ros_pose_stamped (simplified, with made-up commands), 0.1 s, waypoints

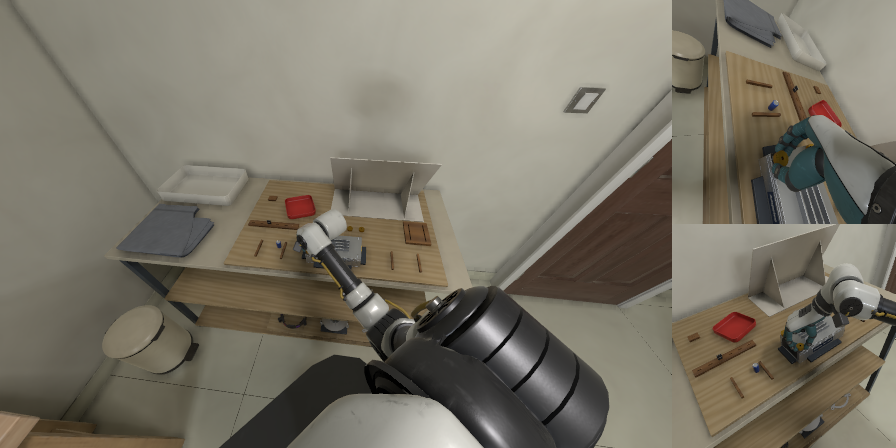R 499 -290 81, -1 0 -100, 100 7 -1, 15, tips 16 32 124, 24 62 125, 7 63 125, -10 41 57, -21 41 52. Base. Head -39 45. Camera 57 -54 719, 54 -44 -72, -63 -78 0
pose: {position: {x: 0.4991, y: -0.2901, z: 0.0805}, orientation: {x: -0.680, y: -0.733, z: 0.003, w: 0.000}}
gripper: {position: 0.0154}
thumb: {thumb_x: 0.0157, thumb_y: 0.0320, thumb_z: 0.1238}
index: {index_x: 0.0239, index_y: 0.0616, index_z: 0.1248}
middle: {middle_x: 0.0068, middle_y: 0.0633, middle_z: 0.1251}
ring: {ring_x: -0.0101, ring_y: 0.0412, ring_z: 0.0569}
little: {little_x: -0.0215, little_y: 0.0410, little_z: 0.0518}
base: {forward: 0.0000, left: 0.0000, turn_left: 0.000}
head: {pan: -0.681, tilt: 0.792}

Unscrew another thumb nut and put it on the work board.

pose: {position: {x: 0.4997, y: -0.2911, z: 0.0810}, orientation: {x: -0.567, y: -0.824, z: -0.002, w: 0.003}}
gripper: {position: 0.0011}
thumb: {thumb_x: 0.0149, thumb_y: 0.0516, thumb_z: 0.1169}
index: {index_x: 0.0222, index_y: 0.0528, index_z: 0.1216}
middle: {middle_x: 0.0058, middle_y: 0.0525, middle_z: 0.1205}
ring: {ring_x: -0.0104, ring_y: 0.0414, ring_z: 0.0564}
little: {little_x: -0.0212, little_y: 0.0412, little_z: 0.0512}
base: {forward: -0.0001, left: -0.0001, turn_left: -0.001}
head: {pan: -0.675, tilt: 0.791}
